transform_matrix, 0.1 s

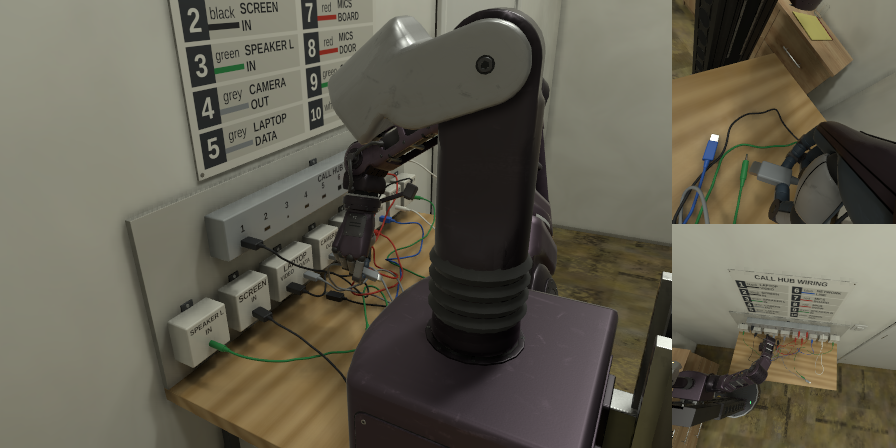R 360 -377 982, 8 -23 -97, -17 96 -24, 6, tips 12 26 90, 15 51 92, 5 38 52, -9 36 46, -19 35 43. Base. Camera -37 300 1422, 51 -77 -40, -84 -53 -5
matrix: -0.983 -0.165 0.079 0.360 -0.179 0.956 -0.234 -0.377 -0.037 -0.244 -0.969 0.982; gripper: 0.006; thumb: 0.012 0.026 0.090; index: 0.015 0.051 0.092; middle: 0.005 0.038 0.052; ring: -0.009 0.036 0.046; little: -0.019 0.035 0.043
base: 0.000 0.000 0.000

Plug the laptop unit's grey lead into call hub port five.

matrix: -0.983 -0.165 0.078 0.361 -0.179 0.956 -0.233 -0.377 -0.036 -0.243 -0.969 0.982; gripper: 0.000; thumb: 0.013 0.037 0.084; index: 0.017 0.039 0.085; little: -0.018 0.035 0.043
base: -0.004 -0.001 0.006
